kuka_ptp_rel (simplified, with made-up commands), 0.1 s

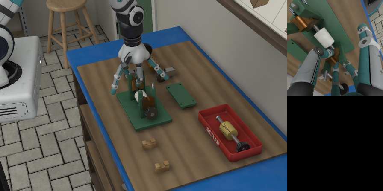R joints -35 40 113 -1 27 -67, 450 272 95, 0 -1 -100, -23 97 -1, 17, tips 0 -18 145, 91 -30 145, 7 14 144, -8 14 144, -100 -32 140. Torso joints 780. Base. Camera 362 -1067 986, 7 81 -58, 99 -12 -6

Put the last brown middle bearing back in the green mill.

PTP_REL {A1 0.00, A2 0.59, A3 -0.20, A4 -0.02, A5 -0.39, A6 0.02}
GRIP(27.3)
